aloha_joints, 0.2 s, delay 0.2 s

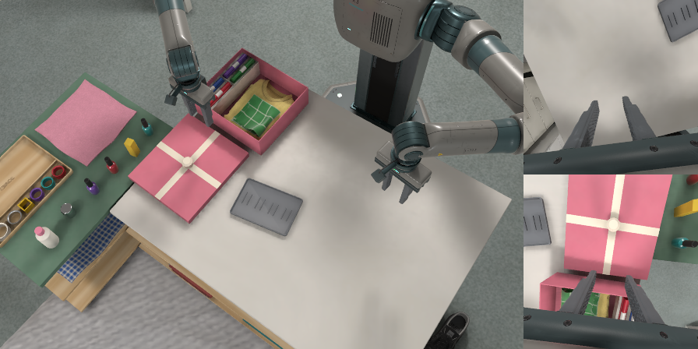R joints 109 43 -102 95 -76 90 -128, 633 -270 154, 0 0 -100, -4 -100 0, 56. L joints 118 55 -103 105 108 -96 41, 558 338 212, 0 0 -100, -15 -99 0, 46. Torso joints 591. Base. Camera 1190 505 1527, -32 -33 -89, -59 80 -8
[2.068, 0.957, -1.801, 1.840, 1.885, -1.672, 0.716, 0.36, 1.901, 0.750, -1.784, 1.651, -1.330, 1.569, -2.230, 0.44, 0.591, 0.000, 0.000, 0.000]

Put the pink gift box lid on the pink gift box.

[2.068, 0.957, -1.801, 1.841, 1.886, -1.672, 0.717, 0.36, 1.851, 0.680, -1.782, 1.493, -1.355, 1.556, -2.316, 0.44, 0.591, 0.000, 0.000, 0.000]
